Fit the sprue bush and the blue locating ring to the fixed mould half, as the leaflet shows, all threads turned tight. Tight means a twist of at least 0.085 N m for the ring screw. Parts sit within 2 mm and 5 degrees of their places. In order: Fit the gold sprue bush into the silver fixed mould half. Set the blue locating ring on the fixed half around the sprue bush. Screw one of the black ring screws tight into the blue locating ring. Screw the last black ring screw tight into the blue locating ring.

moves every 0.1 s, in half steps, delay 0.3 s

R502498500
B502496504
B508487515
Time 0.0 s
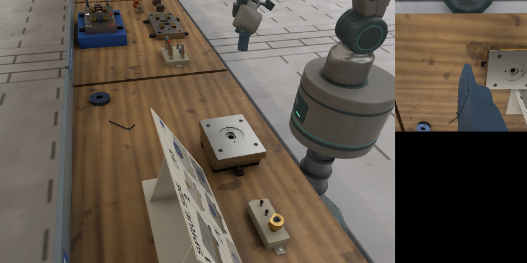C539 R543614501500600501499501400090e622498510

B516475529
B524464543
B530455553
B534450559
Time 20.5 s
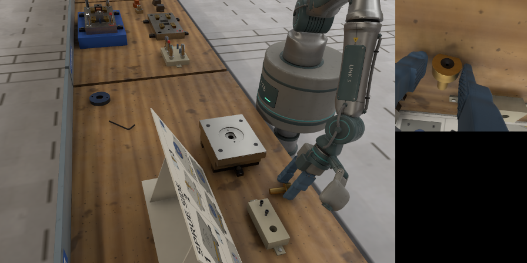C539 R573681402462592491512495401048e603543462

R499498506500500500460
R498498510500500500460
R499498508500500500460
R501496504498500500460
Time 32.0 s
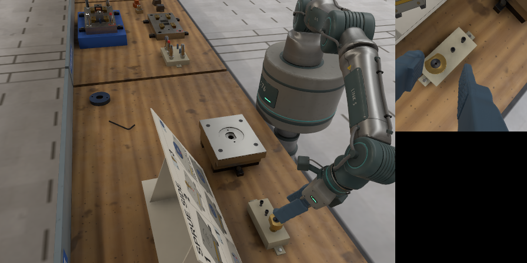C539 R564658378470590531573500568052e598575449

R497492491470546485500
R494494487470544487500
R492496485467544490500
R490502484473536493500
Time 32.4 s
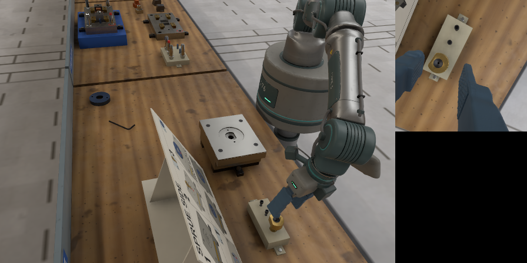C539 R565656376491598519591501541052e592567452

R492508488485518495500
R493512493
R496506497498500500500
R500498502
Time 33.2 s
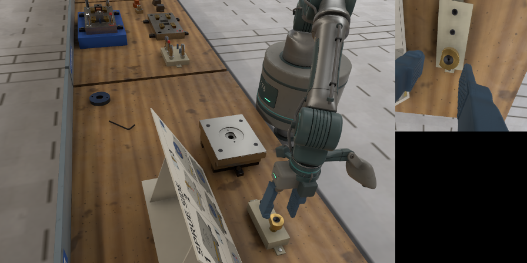C539 R562659371500600500599500513052e586558457

R501540506
R499538506500498502500
R499532508
R501520506
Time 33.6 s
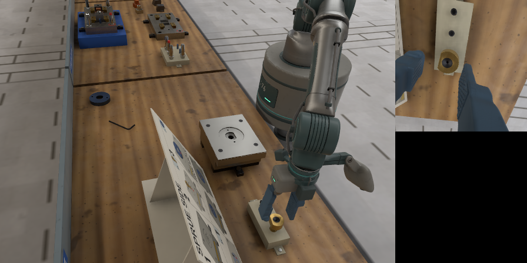C539 R562663372500600500599500513049e586559456

R501510504
hold
hold
hold
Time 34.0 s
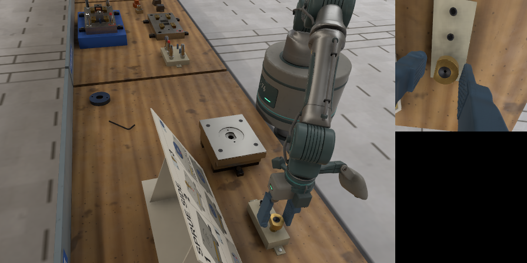C539 R562669372500600500599500514049e586562455

R498498502500500498460
R496500501500502498460
R496500501500502500460
R500498502500500500468
hold
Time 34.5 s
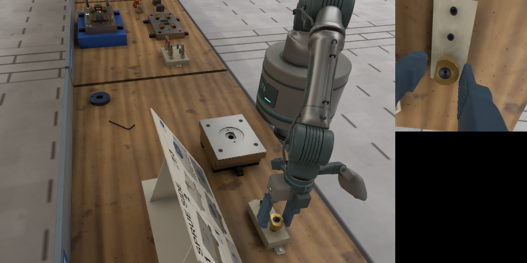C539 R561670372500600500599500514041e585563455

hold
hold
hold
R502484502
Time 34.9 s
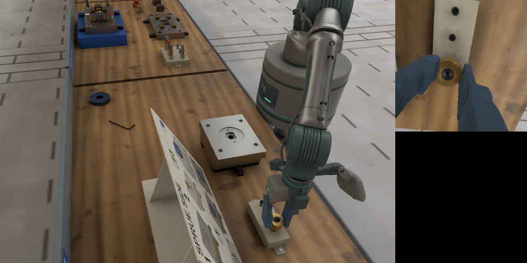C539 R561670372501600501599499514032e585564455

R502472502
R502454502
R501444504498504502500
R498422512498520502500
R492408523500540500500
R481418552500564498500
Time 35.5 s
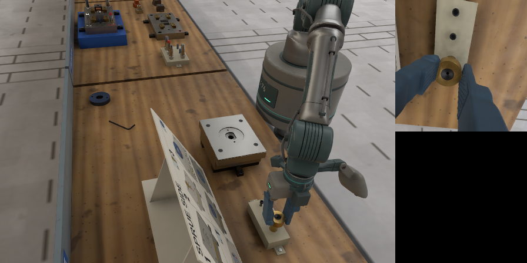C539 R561666372501600501599499514032e585562455

R469448578500582498500
R465472589498590498500
R465484585498592500500
R468488580500592500500
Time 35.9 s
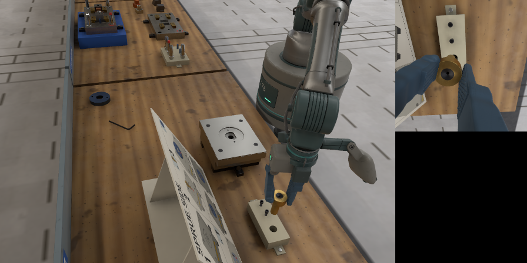C539 R559650377501600500599499486032e585549462

R471490578500592500500
R469490576500592500500
R469490576500594500500
R471490574500594500500
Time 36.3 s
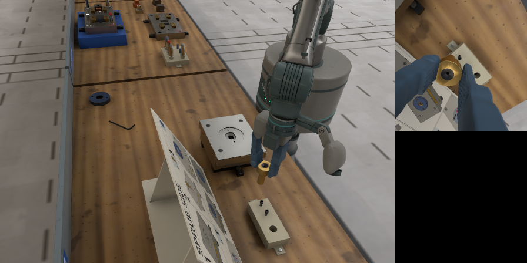C539 R552647394501600497569498428032e582534473

R471490574500592500500
R471490576500592500500
R469490578502592500500
R468490582502592500500
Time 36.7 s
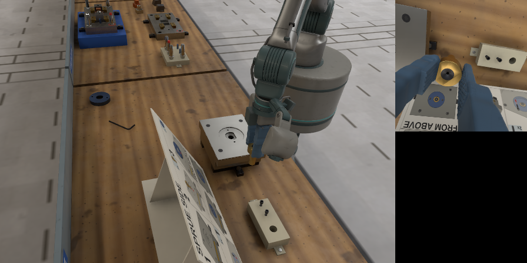C539 R545645409499600496509496400032e580526482

R466490583502592500500
R464490591502588500500
R462492591502582500500
R468500582502566500500
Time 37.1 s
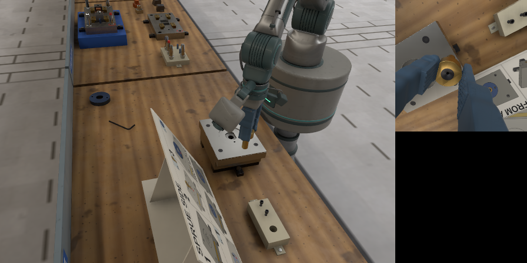C539 R539644425497600497445496417032e578519491

R475510567502548500500
R485522542502526500500
R493524519
R499516506
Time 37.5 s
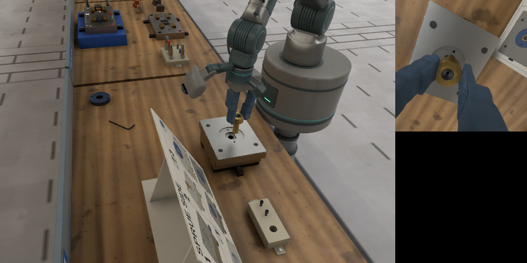C539 R531644443496600499408496461032e576515500

R502504502
hold
hold
hold
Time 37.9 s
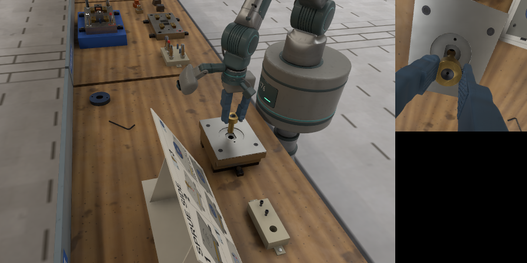C539 R529648448496600500404496472032e573516500

R504496499
R507498495
R507500493
R505500497
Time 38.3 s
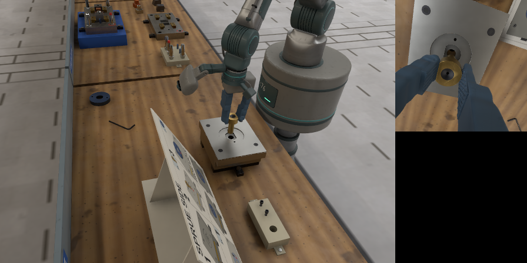C539 R529649448496600500404496472032e574516500

R502502502
R501506504
R502508502
R502506502
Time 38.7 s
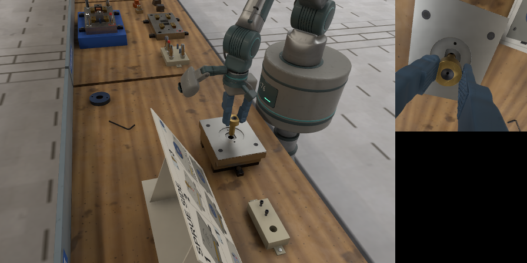C539 R530650447496600500404496472032e574516499

R502504502
R501504504
R502506502
R502508502500502500500
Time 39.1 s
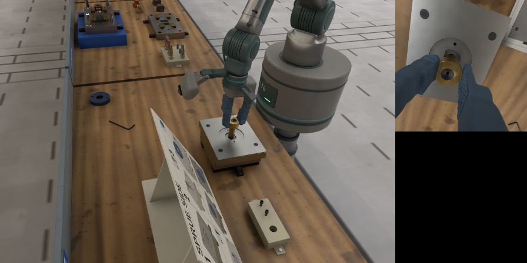C539 R530652447496600500404496472032e573517498

R502508502
R502508502
R502506502
R502506502
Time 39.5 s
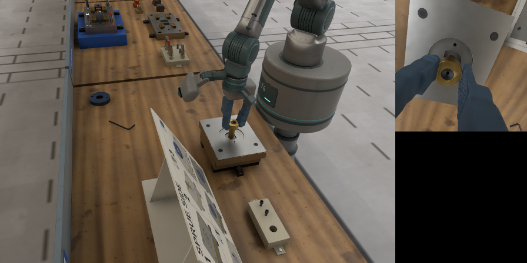C539 R530654447496600500404496472032e572518497

R502506502
R501508504
R502506502
R502506502
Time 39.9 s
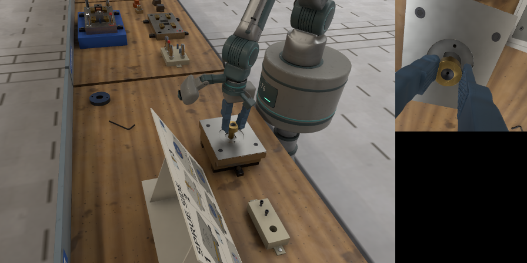C539 R530656447496600500404496472032e571519496

R502506502
R502508502
R501508504
R501506504
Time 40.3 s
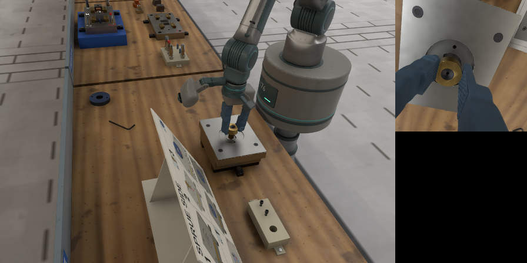C539 R530658447496600500404496472032e571520495

R502506502
R502506502
R502508502
R502506502
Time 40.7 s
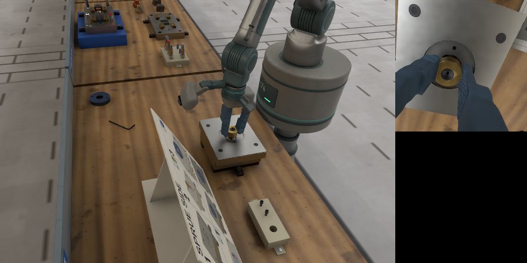C539 R530661447496600500404496472032e570521494

R502504502
hold
hold
hold
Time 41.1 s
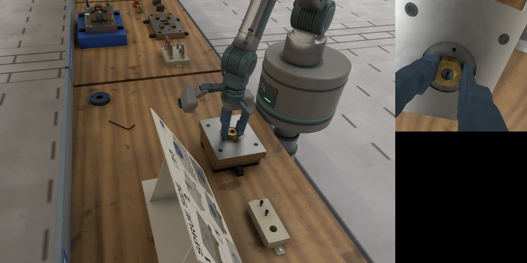C539 R530663447496600500404496472032e569523493

R500498502500500500513
hold
hold
hold
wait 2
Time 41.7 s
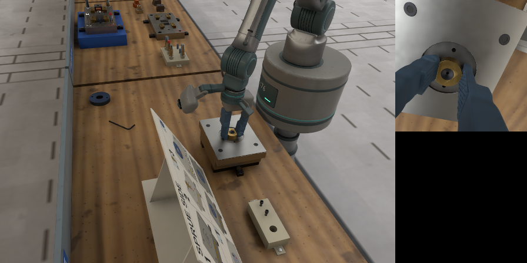C539 R530663447496600500404496472032e568523492

hold
R500496502
R500490502
R500482502
R501474504
R502468502
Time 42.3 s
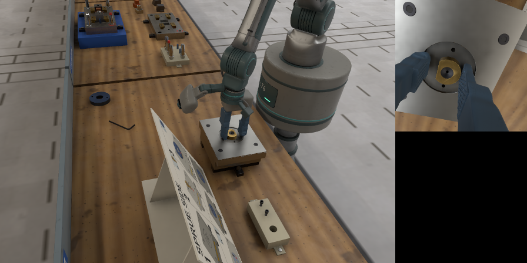C539 R530663447496600500404496472045e568523492

R502470502
hold
hold
R500498502
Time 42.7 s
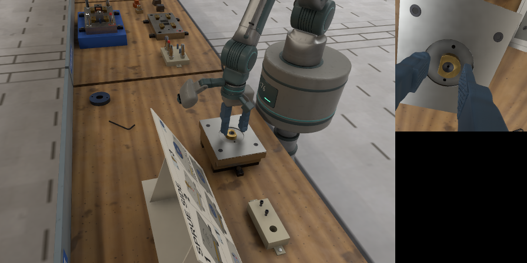C539 R529658447496600500404496472045e570521494

hold
hold
R492482509500496500540
R477470516500492500540
R448474532500486502540
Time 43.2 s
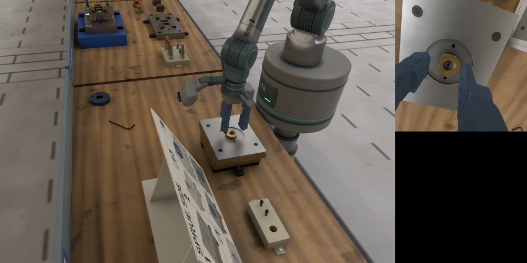C539 R529657447496600500404496472045e571520495

R421492548502478502540
R401506556502468502527
R393510559501460504500
R392510563501456506500
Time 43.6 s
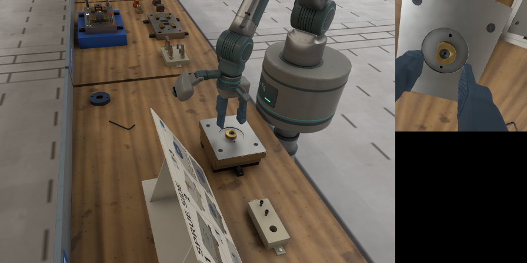C539 R524653450496600500406496467064e569519499

R394510563503452509500
R392510563503448509500
R392510561501446508500
R390510561499446508500
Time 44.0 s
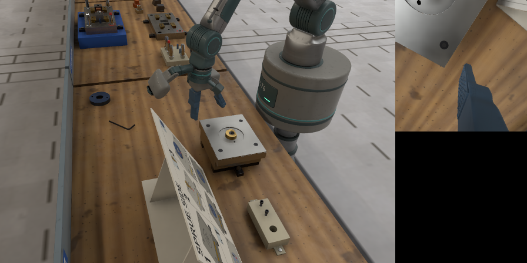C539 R503655462494600500418495443090e558522504

R390510561498444510500
R392510561498442510500
R392510561499442508500
R393510559499444508500
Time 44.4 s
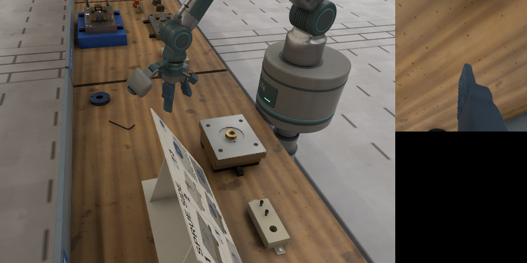C539 R480658474490599497446492416090e547528510

R393510559497446508500
R395510559497448508500
R395510559497450508500
R395510557497452506500
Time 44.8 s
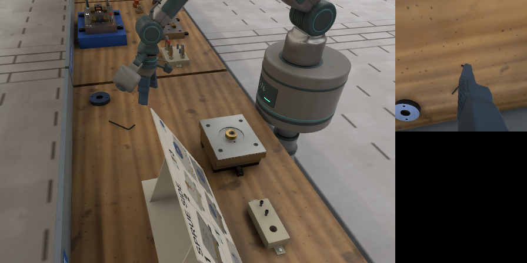C539 R457661486488599491485490402090e535537518

R397510558495456505500
R406514553497464506500
R419520545497472506500
R442532531497482504500
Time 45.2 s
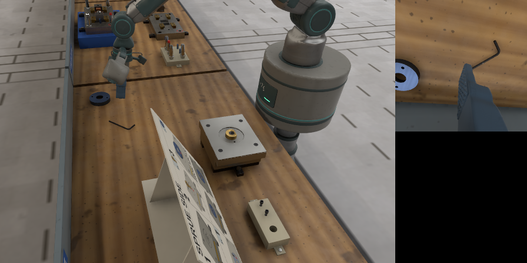C539 R438663497488598485518488402090e522551526

R464544520500490502500
R484542510500496502500
R498532502
R504516499
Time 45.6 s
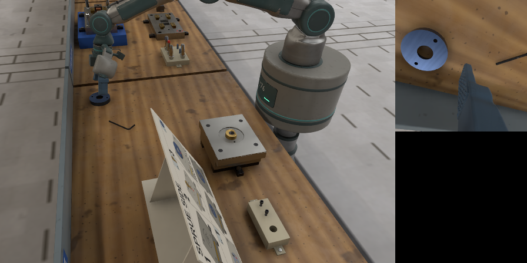C539 R417668508491598480542485411090e513574533

hold
hold
hold
hold
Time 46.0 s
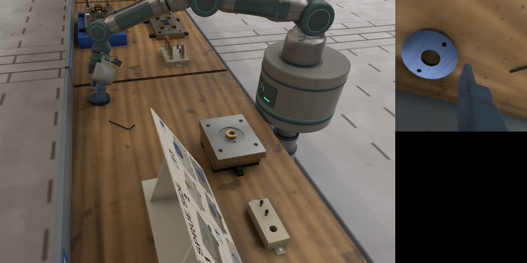C539 R415676510491597479544485411090e511582534

hold
R505496497
R505496495
hold
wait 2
